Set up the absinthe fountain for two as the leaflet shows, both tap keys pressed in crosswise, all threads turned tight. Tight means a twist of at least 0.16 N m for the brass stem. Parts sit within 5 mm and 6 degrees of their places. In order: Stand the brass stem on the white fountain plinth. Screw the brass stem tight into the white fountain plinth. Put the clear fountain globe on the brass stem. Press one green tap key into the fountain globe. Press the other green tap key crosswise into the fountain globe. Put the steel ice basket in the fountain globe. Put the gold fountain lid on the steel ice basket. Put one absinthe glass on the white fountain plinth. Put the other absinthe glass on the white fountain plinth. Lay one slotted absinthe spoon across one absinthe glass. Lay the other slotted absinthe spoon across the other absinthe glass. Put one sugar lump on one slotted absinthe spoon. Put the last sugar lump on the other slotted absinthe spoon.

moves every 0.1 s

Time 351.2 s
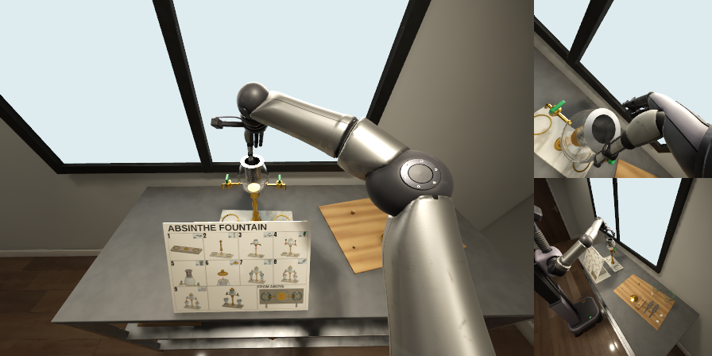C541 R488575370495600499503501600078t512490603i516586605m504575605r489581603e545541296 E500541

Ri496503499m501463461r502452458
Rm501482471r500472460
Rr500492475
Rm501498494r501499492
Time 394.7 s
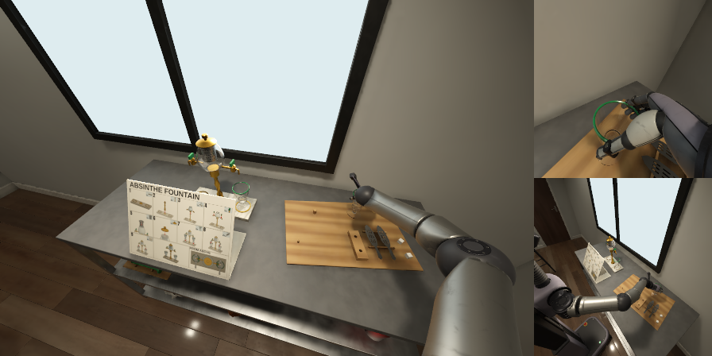C541 R601643385492582557599501513072t512497605i518583606m503579605r489579602e588580287 E500541

R498479499
R498483499
hold
hold
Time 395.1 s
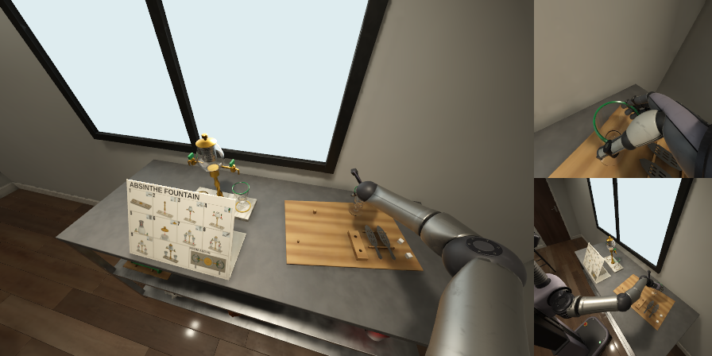C541 R601638385492582557599500513072t512497605i518583606m503579605r489579602e589578286 E500541

hold
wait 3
R499497498t502514502
hold
hold
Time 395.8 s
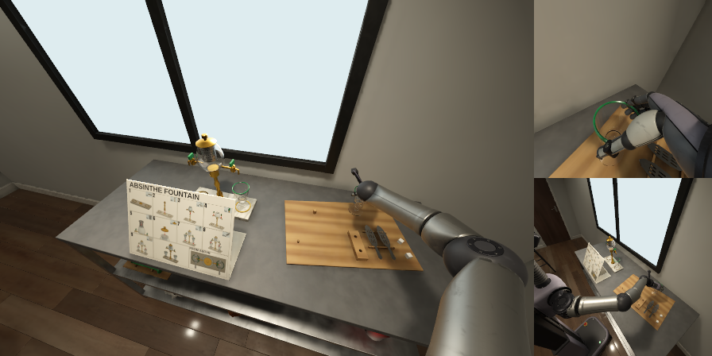C541 R601637385492582557599501513071t512498605i518583606m503579605r489579602e589577285 E500541

hold
hold
R498498499e498497502
Re495489505
Re492482507
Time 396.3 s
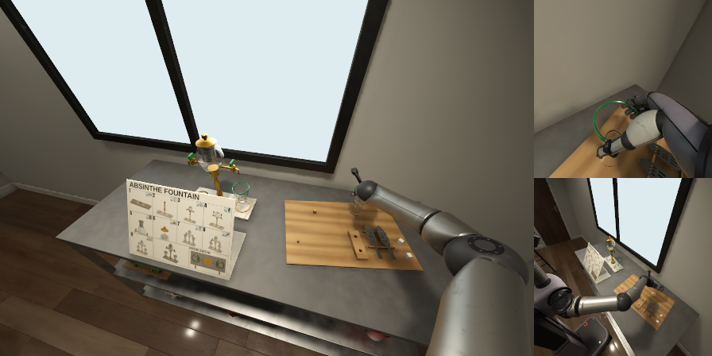C541 R601637385492582557599501513071t512498605i518583606m503579605r489579602e589576286 E500541

Re489478510
Re487477510
Re484476511
Re483478511
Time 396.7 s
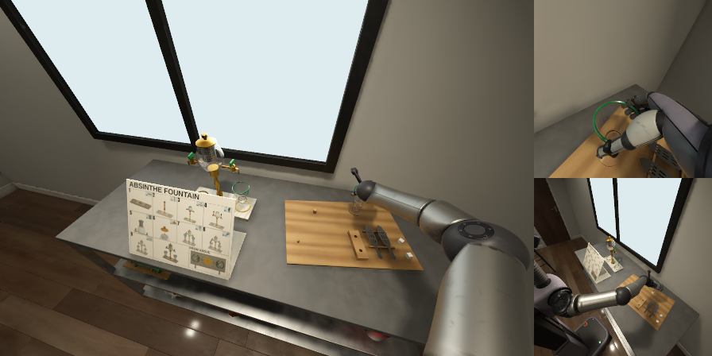C541 R600637385492582557599501514071t512498605i518583606m503579605r489579602e585569289 E500541

Re481479512
Re478479512
Re476481513
Re474483513
